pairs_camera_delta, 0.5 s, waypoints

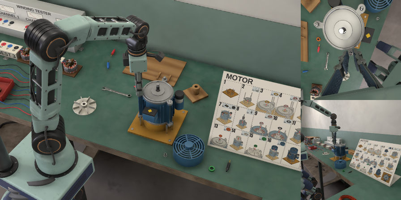R -42 -44 1627, 2 69 73, 9 72 -69, 16. Camera 1358, -2 -69 -73

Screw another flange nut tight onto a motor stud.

position x=+0 y=-1 z=+0 rotation rx=-1.3 ry=-46.4 rz=-49.2 grip=+1
